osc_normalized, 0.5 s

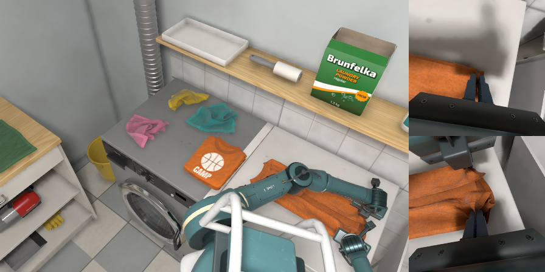R 563 165 877, 49 35 -80, 59 -80 1, 2. L 680 253 875, 31 22 -92, 60 -80 1, 7. Base. Camera -99 -156 1998, 19 64 -75, 96 -28 1

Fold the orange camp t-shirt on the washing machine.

[-0.101, 0.089, 0.296, -0.009, 0.004, 0.001, 1.00, -0.086, 0.107, 0.300, 0.010, 0.003, -0.001, 0.92, 0.000, 0.000, 0.000]
